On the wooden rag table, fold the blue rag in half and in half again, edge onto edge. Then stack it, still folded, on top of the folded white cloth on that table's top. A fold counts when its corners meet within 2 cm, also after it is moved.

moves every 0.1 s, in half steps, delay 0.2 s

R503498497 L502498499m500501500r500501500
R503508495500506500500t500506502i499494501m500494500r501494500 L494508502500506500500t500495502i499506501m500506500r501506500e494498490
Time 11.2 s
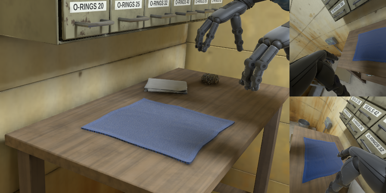C518 R556542511500600500403500476096t517487622i529606624m506607625r482607621e640509564 L565543426500600500597500524096t517513622i529394623m506393625r482393621e625540378

R506524489500514500500t500511502i499489501m500488500r501488500 L481526506500514500500t500489502i499511501m500512500r501512500e485494471
R508542485500522500500t500512501i499489501m500488500r501488500 L465542509500524500500i499511501m500512500r501512500e473486452
R511554482500530500500t500512500i499488500m500488500r501489500 L454554514501530502500t500489500i499512500m500512500r501512500e472482450
R511562479501534502500t500510500i499488500m500488500r501488500 L449562518501532502500t500490500i499512500m500512500r501512500e482486465
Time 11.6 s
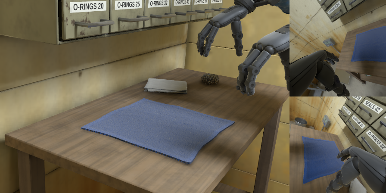C518 R557545510500600500402500481092t517492623i528599625m506601625r483601621e640511563 L563546427500600500598500519092t517508623i528400625m506399625r483399621e623539375

R513564478501534502500t500511500i499489500m500488500r501488500 L449564518501534502500t500490500i499511500m500512500r501512500
R513564478500534500500t500513500i499489500m500488500r501488500 L449564518501536502500t500488500i499511500m500512500r501512500
R513564478500536500500t500511500i499489500m500488500r501489500 L446564518503536500500t500489500i499511500m500512500r501511500
R511564477500536500500t500509500i500495500m500495500r500495500 L446564518501536502500t500490500i500505500m500505500r500505500
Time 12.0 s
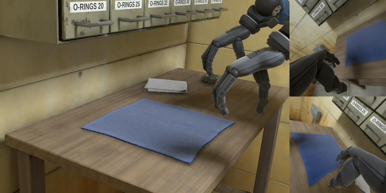C518 R559560506500600500400500509059t517508624i527583625m506584625r484584621e643522555 L551561431500600499600500492061t517493624i527417625m506416625r484417621e619536367

R511564477500534500500t500502500i500496500m500495500r500496500 L445562519501536502500t500497500r500504500
R511562477501534502500t500502500m500498500r500498500 L445560519501534502500t500495499i500505499m500503499
R514560477501532502500i500498500m500499500 L445556522501534502500t500500499i500502500m500502500e454460517
R514550477500528500500t500507499i500495499m500498499 L452548518501530502500t500497500i500502500m500501500e447452515
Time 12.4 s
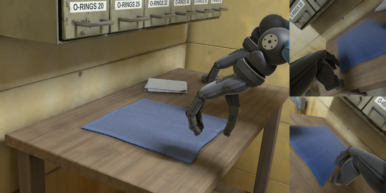C518 R561575501500600500406501535041t517517624i526575625m506575625r485576621e647534540 L538576435501600500594499466044t517483624i526424625m506423625r485425621e614533368

R511538479500522500500t500502500i500498500m500499500 L460534512501524502500t500489499i500505500m500503500e455456518
R508522488500514500500i500501500 L477520507501514502500t500499500i500499500m500501500e472472517
Rm500501500 L491504502i500499500
R503498497 L501498502m500499500
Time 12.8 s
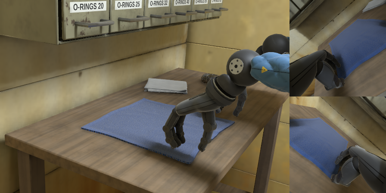C518 R563585496500600500415500552035t517521624i526572625m506573624r485575621e651541527 L528586439501600500585499448033t517477623i526429625m506427624r485426621e604524372

hold
R502498499
hold
hold
R503496500 L504494499
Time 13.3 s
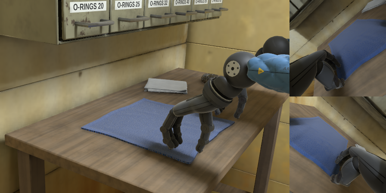C518 R563586496500600500415500553038t517520624i526574625m506574624r485575621e651542525 L528586439500600500585500447038t517481623i526426625m506426624r485426621e603522373

hold
hold
L503500497
R506504500 L505508496
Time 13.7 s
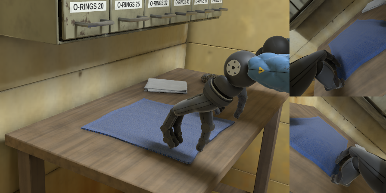C518 R563586496500600500415500553038t517520624i526574625m506574624r485575621e651542525 L528586439500600500585500447038t517481623i526426625m506426624r485426621e603522372

R507514502 L506516498e498498501
R507518502 L506518500e495496504
R504518499 L502518499e494494505
R502514499 L502514499e495494504
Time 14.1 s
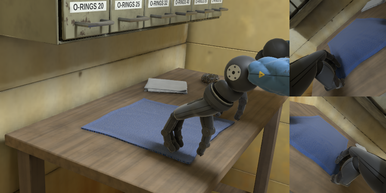C518 R564588497500600500415500553038t517520624i526574625m506574624r485575621e652541526 L528588439500600500585500447038t517481623i526426625m506426624r485426621e603523372

R502510499 L503510497e495494504
hold
hold
hold
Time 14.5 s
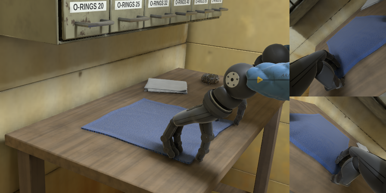C518 R564591497500600500415500553038t517520624i526574625m506574624r485575621e653542525 L528592439500600500585500447038t517481623i526426625m506426624r485426621e602521373

Ri500499500
Rm500499501
hold
R503498497
Lm500500501
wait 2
R503500497 Lm500499500
R502504499
Rm500500499
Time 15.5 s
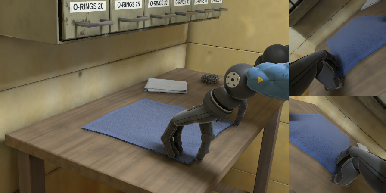C518 R564591497500600500415500553037t517520624i526574625m506574625r485575621e653541525 L528592439500600500585500447038t517481623i526426625m506426625r485426621e602521373

R504502499
hold
Ri500501500
hold
Rm500500501
R502504499
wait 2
Rm500501501
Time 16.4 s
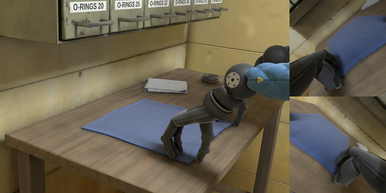C518 R564592497500600500415500553037t517520624i526573624m506573624r485575621e653542525 L528592439500600500585500447039t517481623i526426625m506426625r485426621e602521373

Lm500501500
Rt500502500i500498501m500498501r500497500 Lt500498500i500503500m500503500r500503500
R503504500t500505499i500499500m500499500r501494500 L498498501t500497500i500502500m500501500r501506500
R500506500t500503500i500499500m500498500r500498500 L497498503t500491499i500505499m500502499
R498506501i500498500m500499500r500495500 L497498503t500497500i500504500m500504500
R498506501t501509498i500494499m500498500r500496500 L497498503t500497500i500504500r500504500
R497506503t501520495i499489498m500495499r500495500 L497498503t500498501m500503501
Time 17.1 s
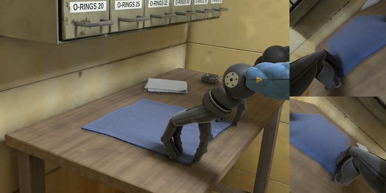C518 R563592497499600500415499553032t517523623i526571624m506572624r485570621e653542525 L528592439500600500585500447033t517478623i526429624m506428624r485431621e602521374

R497506503t502527491i499485496m500493498r500497500 L497500503i500504500m500504500r500505500
R500506503t502521492i499486496m500494498r500497500 L497502503t500497500i500504500m500504500
R500504503t502513495i499490497m500494499r500496500 L496504501t500496500i500503500m500504500r500505500
R498504501i499491498r500496500 L496504501t500496500i500503501m500504501r500505500
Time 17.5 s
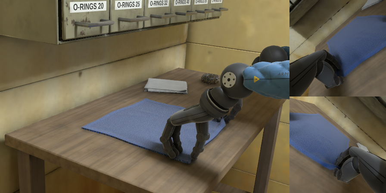C518 R562592498500600500415500553003t518543619i525561622m506564622r486566621e652542525 L527592440500600500585500447023t517474624i525435624m506434624r486436621e601520376

R497506503t501511496i499490498m500496500r500497500 L497504500t500496500i500503501m500503501r500505500
R495508504t501512495i499490497m500496500r500497500 L497506500t500496500i500503501m500503501r500506500
R495508504t502514495i499489497m500496500r500497500 L497508500t500495500i500504500m500504500r501506500
Rm500496500r500497500 Li500504500m500504501r501506500
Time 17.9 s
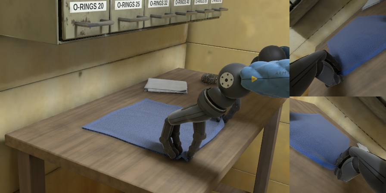C518 R561592498500600500415500553001t518543619i525559623m506561622r486562621e651542525 L526592441500600500585501447014t517470624i525440624m506439624r486441621e601519378

Rt502515494i499489496r500497500 Lt500495500i500504501m500503501r501506500
R503508503502500499500t502516493i499488496m500496499r500497500 Lt500495500m500504501r501506500
Rt502517493m500496499 Lt500494500i500505500m500505500
Lt500493500i499507499m500505500
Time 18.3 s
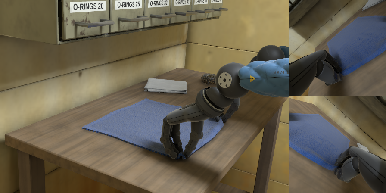C518 R560592499499600500415500553000t518542620i525558623m506558622r486558621e650542525 L525592441499600501585501447004t517465624i524445625m506445624r487449621e600519380

Ri499487496m500496499 Lt500495499m500506500
Rt502518492i499487495m500495498r500499500 Lt500494499i500503499m500504500
Lt501482495i499509497m500505498
Rt502519492i499487495m500495498r500498500 Lt503470489i499515494m500507496
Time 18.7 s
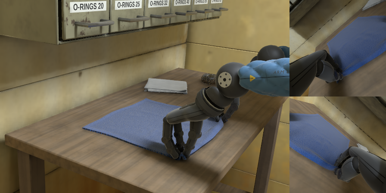C518 R560592499499600500415499553000t518542620i524557624m506558623r487556621e650542525 L525592441499600501585501447001t517466625i524448625m506449625r487452621e600519380

R503508500 L506508492t504463484i498519491m500509495
R508494491496496493500 L515494481499496498500
R511476479494492487500i499486495 L528478465499492498500e506512428
R515458466491488481500i499485494m500494498 L542460447500488500500e513514403
R518444454487486477500t502519491r500499500 L554448437500486500500e524512397
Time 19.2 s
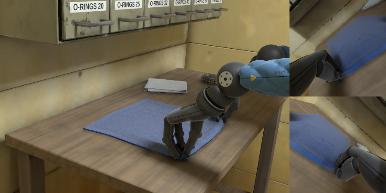C518 R561592498501600499415502552000t518542621i525558624m506558623r487554621e650542526 L526591440500600500585500448000t517463625i524447626m506449625r487452621e601520377

R520434453486486475500m500493498 L554436437500486500500
R517426459489488478500t502520491 L547426445500488500500
R512420465491490481500i499484494 L541418453502490499500
R512418471493490483500 L534418460502492499500
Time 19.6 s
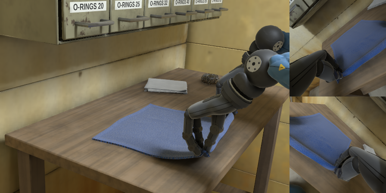C518 R565581489518598491412520543000t518542621i524558624m506557623r487553621e643543525 L535581428500600500590500456000t517463625i524447626m506449625r487452621e605522356

R510438478495494488500t503521491r500499500 L523436472499494498500
R505464488498496491500m500493497 L514462485499496498500
R497474487497496497500i499484493e453486534 L509476492
R495474486496496501500t503522490i499483493r500499500e419450598 L509478492500498500500
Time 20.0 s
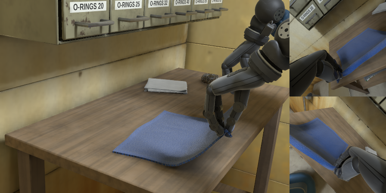C518 R567565483530595488412532536000t518542621i524557625m506557624r487553621e633546520 L542565419500600500593500462000t517463625i524447626m506449625r487452621e608520344

R506482498499498496500e410424622 L508480493
R511494506500502494500e443442577 L507488496
hold
L503498497
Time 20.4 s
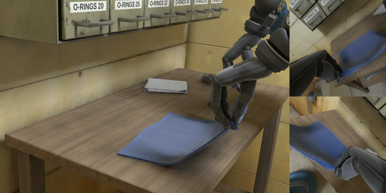C518 R567561480531594487412534533000t518542622i524558625m506557624r487552621e618537536 L544561418500600500593500464000t517463625i524447626m506449625r487452621e608519342

Rm500492497
hold
hold
Rr500499500
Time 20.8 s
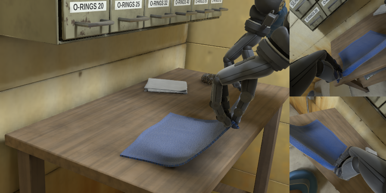C518 R568561481533593487413536534000t518542622i524558625m506557624r487552621e616534539 L544561417500600500593500464000t517463625i524447626m506449625r487452621e608519341

hold
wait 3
R482502510499500498500 L480504510
R459510520500502497500 L455510521500502500500
R439518530500502497500 L434516531
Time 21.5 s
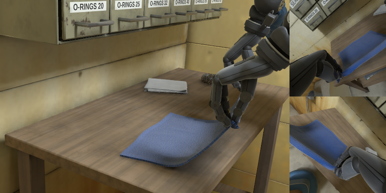C518 R568561481533593487413536534000t518542622i524558625m506556624r487551621e616534539 L543561418500600500593500464000t517463625i524447626m506449625r487452621e608519341

R428524534499502496500 L421522538500502500500e460480567
R426528534497504497500 L420530539500504500500
R431532531497504497500 L425534536
R446530524 L443532529500502503500e473478569
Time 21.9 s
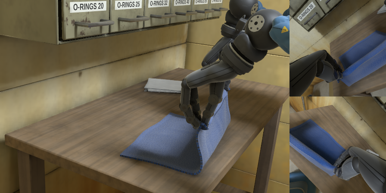C518 R553566488536592486415539535000t518542622i524558625m506556624r487551621e612532540 L528566425501600500593499462000t517463625i524447626m506449625r487452621e601516353

R461524516500502500500 L458522521500502503500e475472554
R483512507 L477510507e485482532
R497502503 Le496494511
L504498499
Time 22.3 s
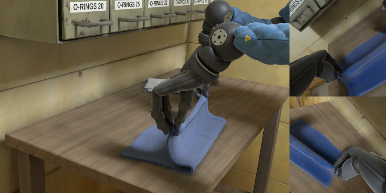C518 R542572493538591484416541536000t518542622i524558625m506556624r487551621e607531539 L516572431501600500592499460000t517463625i524447626m506449625r487452621e594511368

L504498499501500502500
hold
hold
R503496497
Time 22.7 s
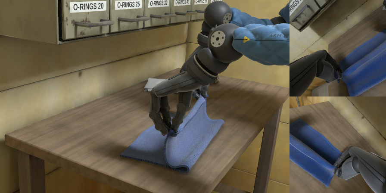C518 R542573493537591484416541536000t518542622i524558625m506556624r487551621e607531539 L516573431500600500592500460000t517463625i524447626m506449625r487452621e594511369

hold
Re493506501 L504494499e496504498
R502496499e491510502 Le495508497
Re490516501 L502496499e493512495
Re490518501 Le492514494
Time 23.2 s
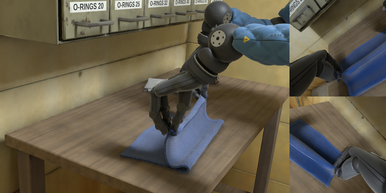C518 R542573493537591484416540536000t518542622i524558625m506556624r487551621e607532539 L516572431500600500592500460000t517463625i524447626m506449625r487452621e594511368

Re489522502 Le492518491
R502494499e487524501 Le492520491
Re484526500 Le491522489
Re483528502 Le489524491
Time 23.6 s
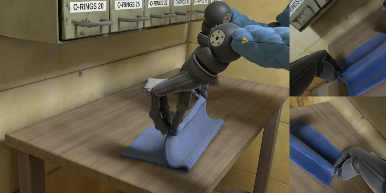C518 R542573493537591484416540536000t518542622i524558625m506556624r487551621e605536540 L515572431500600500592500460000t517463625i524447626m506449625r487452621e593514366

Re483530502 Le488526489
Re482532500 Le488526489
Re480534499 Le488526489
Re479534497 Le486526491
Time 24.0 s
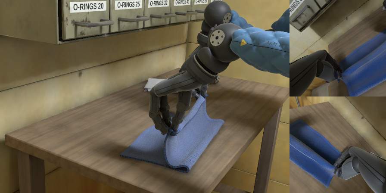C518 R542572493537592484416540536000t518542622i524558625m506556624r487551621e603542540 L515572431500600500592500460000t517463625i524447626m506449625r487452621e591520363

Re477530501 Le486526491
Re472516514 Le485526492
Re468500528 Le485526492
Re467494532 Le486526493
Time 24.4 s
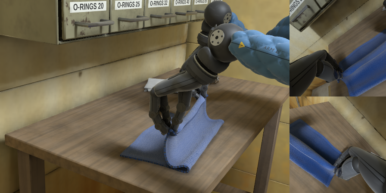C518 R542572493537592484416540536000t518542622i524558625m506556624r487551621e599549540 L515572431500600500592500460000t517463625i524447626m506449625r487452621e588526361

Re468494528 Le485526495
Re470496524 Le485526495
Re473498521 Le485526495
Re475500517 Le483526496
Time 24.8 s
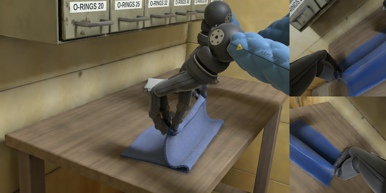C518 R542572493537592484416540536000t518542622i524558625m506556624r487551621e592548547 L515572431500600500592500460000t517463625i524447626m506449625r487452621e585532359

Re475504514 Le483524496
Re475506511 Le483524496
Re481504509 Le486520499
R503498497e485502508 L503498497e489516499
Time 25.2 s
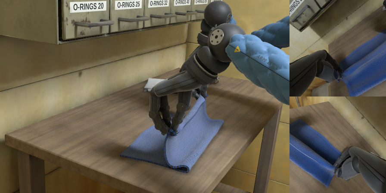C518 R542572493537592484416540536000t518542622i524558625m506556624r487551621e587548551 L515572431500600500592500460000t517463625i524447626m506449625r487452621e582537357

Re488500505 L504498499e492512499
Le493510501
L502498499
hold
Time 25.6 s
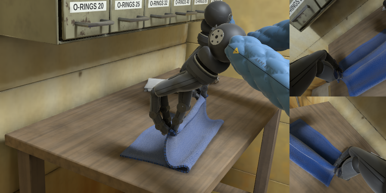C518 R542572493537591484416540536000t518542622i524558625m506556624r487551621e583549553 L516572431500600500592500460000t517463625i524447626m506449625r487452621e579541356

R503498500
hold
hold
hold
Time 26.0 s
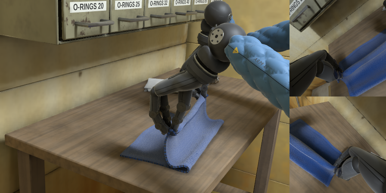C518 R542572493537591484416540536000t518542622i524558625m506556624r487551621e583549553 L515572431500600500592500460000t517463625i524447626m506449625r487452621e579542356

hold
R494510502504500507500e502486511 L490510504
R483524507507502517500e509474522 L478524509500502500500
R474534513511502525500e514470525 L468538515
R469540516514502531500e516480518 L462544517500502500500e492488534
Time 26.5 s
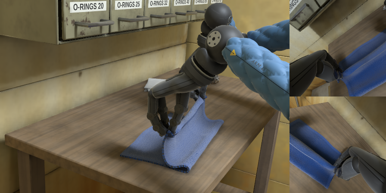C518 R541574493535592485415538537000t518542622i524558625m506556624r487551621e583548554 L514573432500600500592500460000t517463625i524447626m506449625r487452621e579542357

R469544516513502533500 L459546517e488474535
R471544515512502532500i499482493 L459542514501502502500e488472537
R475536511511502525500 L467536513e492478539
R483526507509502519500 L475524508e495484534
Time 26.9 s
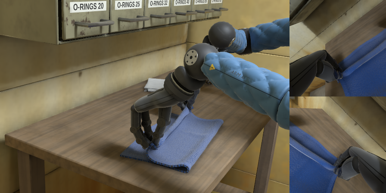C518 R533583497515599494410516541000t518543622i524558625m506557624r487551621e587544558 L506583435501600500591499459000t517463625i524447626m506449625r487452621e577540364

R493514504505502512500t503522489 L490512504e497492521
Le498498507
hold
hold
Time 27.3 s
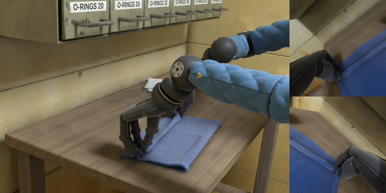C518 R528589499500600500410500543000t518543622i524558625m506557625r487551621e589546558 L500589438501600500591500458000t517463625i524447626m506449625r487452621e576536370

L502498499498500501500
Rt502521490i499483493 L502498499t504468485i498520491m500508495
R500496500t501511496i499490496m500497498r500504500 L500496500t502480491i499510495m500502497r500495500
R497496500t500497500i500498498m500501499r499507500 L499496498t500491497i500503498m500499499
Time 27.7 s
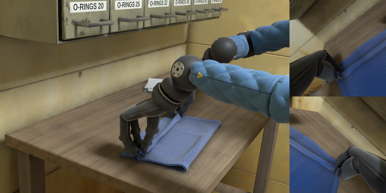C518 R529589499500600500410500543000t518543622i524558625m506557625r487551621e589546558 L500589438500600500591500458000t517463625i524447626m506449625r487452621e576536370

R496496501t499486502i501507500m500508500r499515501 L497494500t500504499i501491500m500491500r499491500
R494494502t499490502i500502499m500504500r499507500 L497494503t500500499i500498499m500496500r500495500
R495494504t499485501i501508500m500508500r499508499 L495494504t500506499i501493499m500491500r499493499
R493494504t500492500m500505500r500505499 L493494504501500502500t500511500i501490499m500490500r499493499
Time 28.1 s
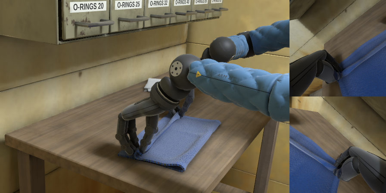C518 R527589500500600500410500543009t517535623i525561625m506561624r486561622e588546558 L499589438500600500591500458003t517463624i524443625m506444625r487445621e575536371

R487492506t500495500 L488490505504500507500t500510500i501491500m500491500r499492500
R481488509 L485486508506502513500t500506500r499492501
R475484511 L481482509509502516500
R478474509500496500500t500501500 L481470506509500519500
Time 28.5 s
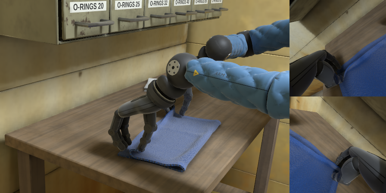C518 R525588501500600500410500543024t517526623i525567624m506567624r486567621e588546558 L496588440496600501591504458023t517473624i525434624m506433624r486437621e575535373

R488458505500488503500 L492448497507500517500r500499500e493474474
R500452503500480503500t500496500i500505500m500505500r500505500 L508432479505502512500t500504500i500496500m500496500r500496500e493460450
R510462499500470503500t500490500i501510500m500510500r499510500 L528430454503506503500t500510500i501490500m500490500r499490500e497464428
R514478495498464501500t500486500i501514500m500514500r499514500 L541442435500508497500t500515500i501485500m500486500r499489500
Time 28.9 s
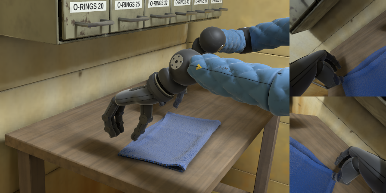C518 R520582503499600500407500537024t517526624i525567624m506567624r486567621e588543559 L492580440484598507589517458024t517473623i525433625m506433625r486433621e575534370

R517488495498462501500t500489500 L546454422498510494500t500518500i502483500m500485500r499484500
R517494495498464504500 L545466415495510491500t500515500i501486500m500486500r499487500
R519498494498464504500 L541474410495510491500r499489500
R519500494500462503500 L538482407495512491500e529486421
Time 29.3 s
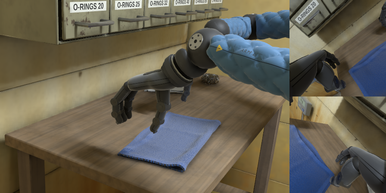C518 R523578503498600499401499511051t517513624i527581624m506581624r484581621e593532565 L501568426486599507587516452057t517490624i527416625m506417625r484418621e576527351

R519500494498462501500 L539490405495512491500e533486423
R517500495497464503500 L536494404495510491500
R517502495498464504500 L534494403495510491500
R517502495500464503500 L533494404496510493500
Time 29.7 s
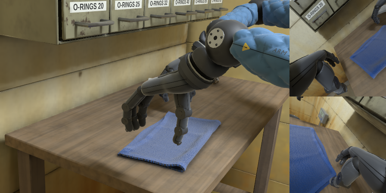C518 R526578501497600497402496483053t517512624i527582624m506582624r484582621e599518569 L509565406492600504583509445070t517496623i527410625m506410625r484410621e583524333

R517504495498462501500 L533494407496510493500
R517504495497462503500 L531494414496508493500
R516506497498464504500 L524494431496506493500
R517506495500464503500 L519494452496506495500e518490478
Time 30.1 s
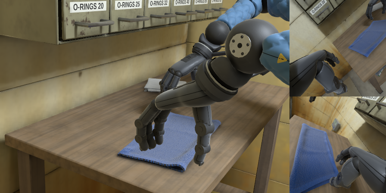C518 R530580501496600495410494456053t517512624i527582624m506582624r484582621e602508569 L516565386498600502579503439070t517497623i527410625m506410625r484410621e592524319

R514508495498462501500 L510496478
R513508497500462503500e494504500
R513508497498462504500e497514503 L503498500
R516508497500462503500
